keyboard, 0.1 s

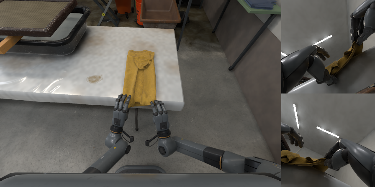R 66 570 332, -23 6 97, 0 -100 7, 0, tips 16 36 124, 24 50 125, 6 52 126, -13 48 121. L -69 599 361, 30 6 95, 1 100 -7, 72, tips 17 -3 124, 28 -91 125, 6 -91 124, -17 -91 121. Base. Head 0 55. Camera 1324, 0 82 57, 100 0 0

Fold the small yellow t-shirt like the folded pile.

L> a1 r4
